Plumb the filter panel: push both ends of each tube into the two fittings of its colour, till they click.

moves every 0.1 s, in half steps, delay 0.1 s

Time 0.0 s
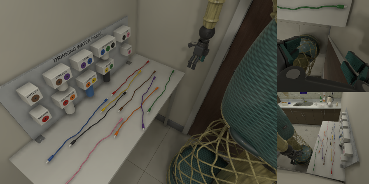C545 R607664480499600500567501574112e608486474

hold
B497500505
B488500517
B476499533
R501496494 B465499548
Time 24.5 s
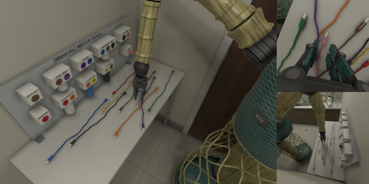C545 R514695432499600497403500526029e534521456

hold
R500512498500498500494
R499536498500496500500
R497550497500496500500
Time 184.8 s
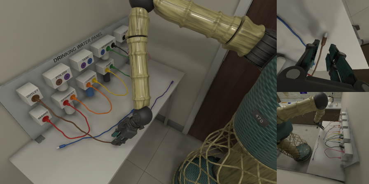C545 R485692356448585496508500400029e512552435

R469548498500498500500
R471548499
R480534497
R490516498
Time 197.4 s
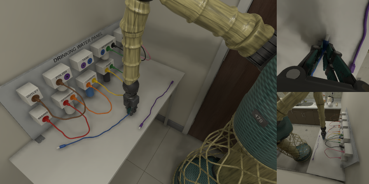C545 R503704410502600503577500436013e513528398

R542416490500470500500
R552406490500462498500
R557400494500456498500
R558398498500452498500
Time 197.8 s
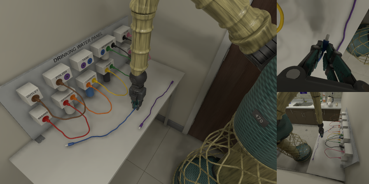C545 R512685408501600503590501457013e522511398

R547400510500448498500
R529404524500444498500
R502408540500444498500
R476414554500442498500e572434535
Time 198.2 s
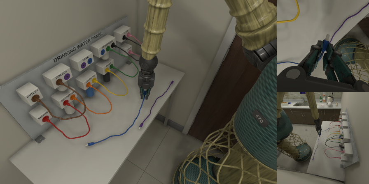C545 R521664411499600503600501495013e538490398

R452422566500442498500e561450551
R435430576500442498500
R423438577500442498500
R416446578500442498500
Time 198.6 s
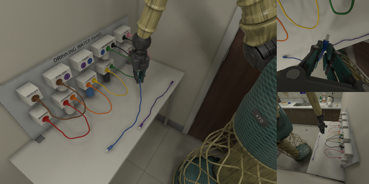C545 R510647426499600502592500539013e552478409

R412452577500446498500
R413456575500450500500
R414466571502456500500
R417472566502462500500
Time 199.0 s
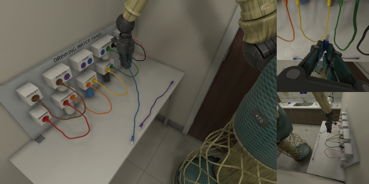C545 R491637442499600501570500572013e557479427

R429480552500472500500
R445488540500482502500
R463494526501490502500
R478496513
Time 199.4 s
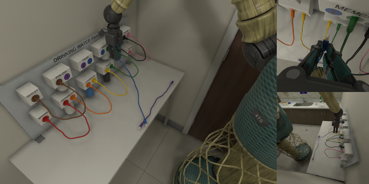C545 R476634454498600501555500583013e555485438

R491498504500498500500
hold
hold
hold
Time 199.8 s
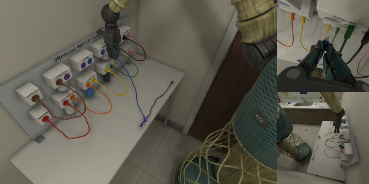C545 R475634455498600501554500584013e554486440

R484498504
R468500511
R467500514e486518513
R476502514e493514513
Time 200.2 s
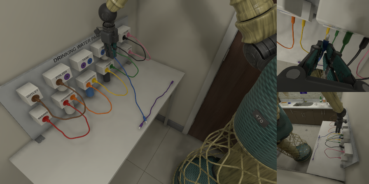C545 R470634457499600501554500584013e553488441

R481500512e494512509
R485496509e495510505
R491496502e497504503
R496500501501500502500
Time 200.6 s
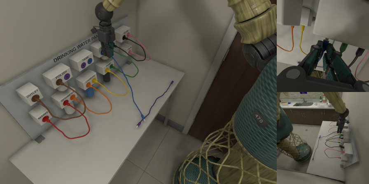C545 R467634459499600501554500584013e551491443

hold
hold
hold
R488496505499500498500
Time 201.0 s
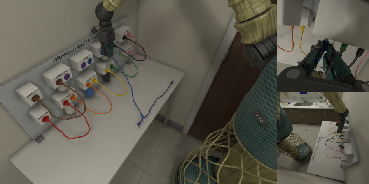C545 R467634459498600501554500584013e551491443

R481496512497500495500
R476498513
R479500511502500507500
R479502511509500515500
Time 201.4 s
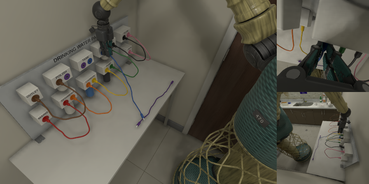C545 R465633460502600499554500584013e549493445

R479504511512498518500
R479502511508500510500
R481498510500500502500
hold
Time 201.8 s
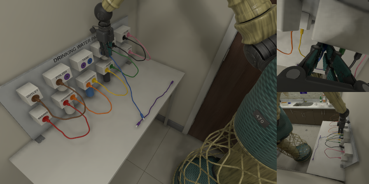C545 R464634461497600503554499584013e549492442

R483498510
hold
hold
R483496510500500500500
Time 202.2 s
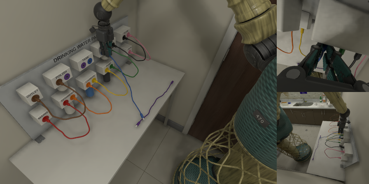C545 R464634461498600501554500584013e549493444

R483494510497500495500
R483494510497500495500
hold
R483498508504500509500
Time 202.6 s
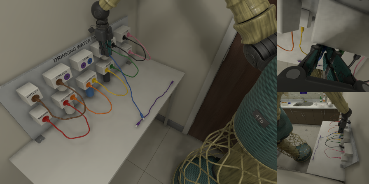C545 R464634461503600499554500584013e549494445

R483502508510500517500
R483504508514500520500
R483504508512500519500
R483500510504500507500
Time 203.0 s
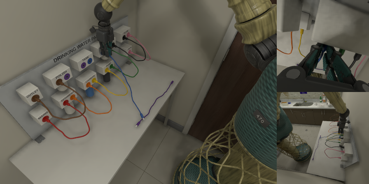C545 R464634461495600504554500584013e549492442

R482496512497500497500
R481496512
R481496512
hold
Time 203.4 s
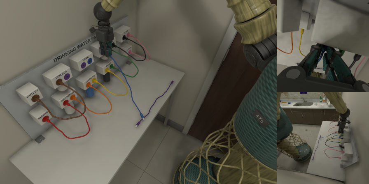C545 R464634461497600502554500584013e549493443

hold
R490498506
R498498501503502505514
R500498500
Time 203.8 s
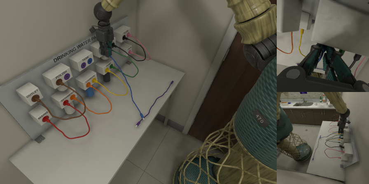C545 R464634461497600502554500584012e549492443

R500498500501500502500
hold
R500496498
R496488501
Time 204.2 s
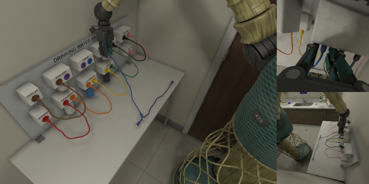C545 R464634461496600502554500584027e550492443

R494478500500498500500
R507472489499492498503
R521468474499484498500
R542476457498472493500e532478510
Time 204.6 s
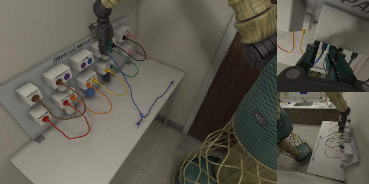C545 R464630460497600502550500586030e552490443

R554490443497458489500e532484519
R562514435495444486500
R565536432496432483500
R565552430499424479500
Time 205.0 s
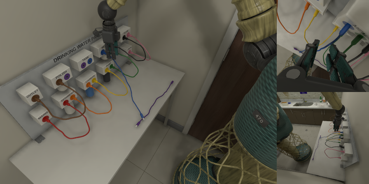C545 R476630448504600499517500599030e558486446

R564560427502420478500
R561562429503420478500e460522479
R560562435507420479500e455520464
R559562439509420482500e449516442
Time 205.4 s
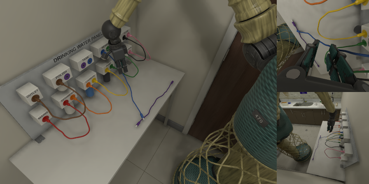C545 R489643433517598509458499591030e552490443

R557560438512418485500e446512418
R556558436514418485500
R556560436516420487500e446514373
R553558439517424492500e451522393
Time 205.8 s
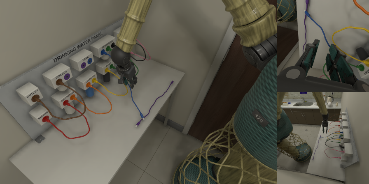C545 R502656420517594530413500549030e541493426

R550556442516428494500e457532419
R548558448515432498500e454542429
R546562450515434500500e453550408
R542566449514434502500e451560382
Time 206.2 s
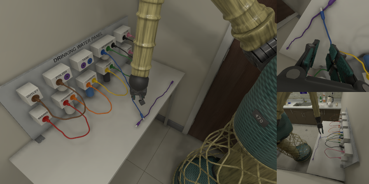C545 R512669408499589546400500498030e530500405

R539572452516436502500e448578386
R533572461514442503500
R523568475507454504500
R512554486503466505500
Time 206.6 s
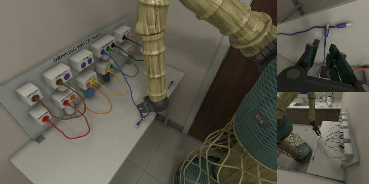C545 R520684398475583550411501454030e519516381

R505536495503480503500
R500520500501490502500
R500508502
hold
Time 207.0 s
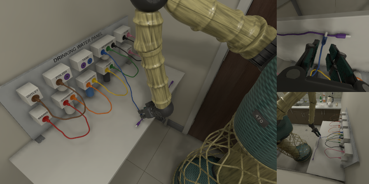C545 R521692397466581548418500443030e514528377

hold
hold
R490522514500502498497
R481544528499502498500
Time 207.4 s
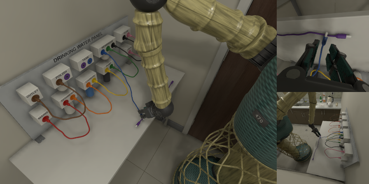C545 R521692398467581547418500443030e514528378

R481546528
R487532519
R496516509
hold
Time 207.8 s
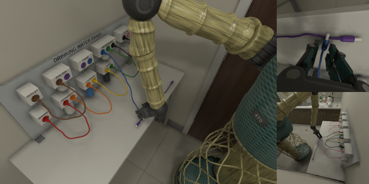C545 R517701404468582547417500444027e510536382

R500498498
R500498500500500500473
R500500500
hold
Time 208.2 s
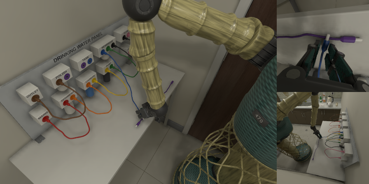C545 R517701404468582547417500444015e510537382

hold
hold
hold
R503488495498504500500
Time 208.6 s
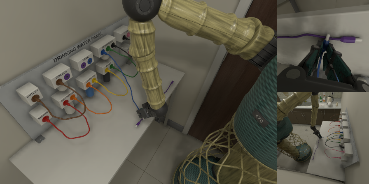C545 R517701404468582547417500444013e510537382

R505474489498512500500
R503454486497524497500
R499438487493536496500
R492424492491550496500e545402526
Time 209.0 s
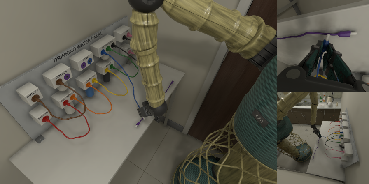C545 R518694401475584549411500454013e512530382

R483418496488562497500e550400548
R471418501484568498500e549412583
R461422507482572499500e545432623
R453428515481576501500e544454651
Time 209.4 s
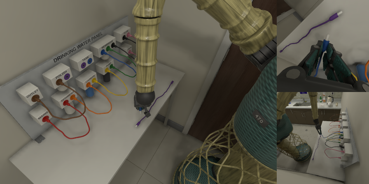C545 R513677401498589546400499498013e522510393

R446430519483580504500e545472656
R441430522482584508500e550480645
R441430522483586510500e550484622
R442432525486584513500e550484597
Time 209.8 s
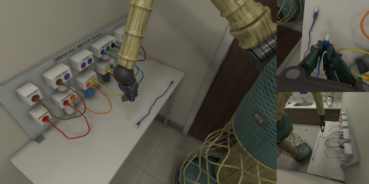C545 R502661405518595527417499556013e532502424

R442434526488584515500e551480575
R441434530489584518500e551476558
R439436536493584519500e549472541
R437440544497582520500e542470521
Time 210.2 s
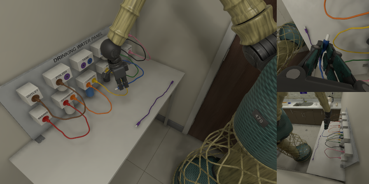C545 R489647411517598506467500594013e544497442

R431446551499582520500e532470504
R427454554501578519500e518476488
R424466555504570516500e502484476
R427476552507556514500e491494471
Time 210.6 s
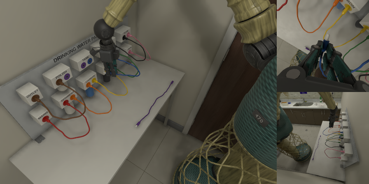C545 R474636422505600498527500596013e551492444

R437486544505542512500e486500474
R453492531504528507500e484504482
R470496521503514503500e486506490
R483498510501506502500
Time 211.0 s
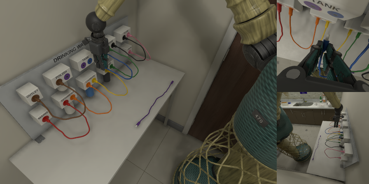C545 R461633431499600501553500585013e548492440

hold
R500500500
hold
hold
R486502505
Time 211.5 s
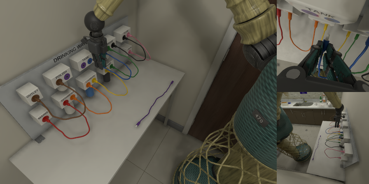C545 R460633432498600501554500584013e547492439

R472502513
R471502515
R476500514
R482498512
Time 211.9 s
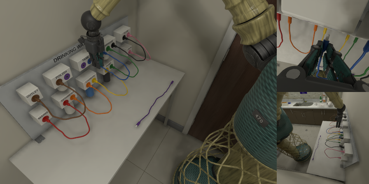C545 R455634435498600501554500584013e545495440

R485498509
R491498504
hold
hold
